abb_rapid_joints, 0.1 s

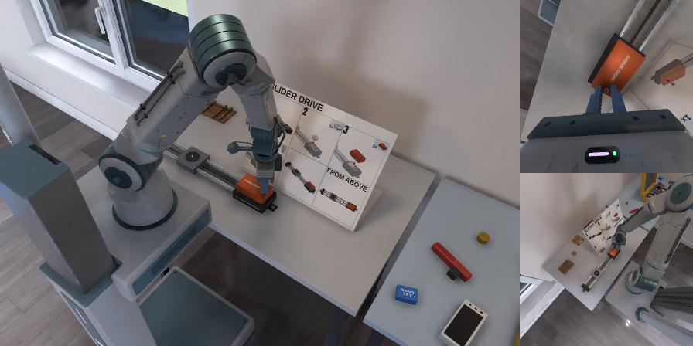R joints 72 34 44 138 -55 27 -108, 337 -184 78, 0 1 -100, 81 59 0, 17. Torso joints 600. Base. Camera -325 -625 960, 57 39 -72, 57 -82 0
MoveAbsJ [72.4,33.5,43.9,138.2,-55.2,27.4,-107.5], vmax, fine, tool0;
g_MoveTo 16.6;
Set_torso [599.7];
Set_base [0.0,0.0,0.0];

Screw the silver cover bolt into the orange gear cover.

MoveAbsJ [71.5,34.0,42.8,138.1,-56.3,26.8,-106.5], vmax, fine, tool0;
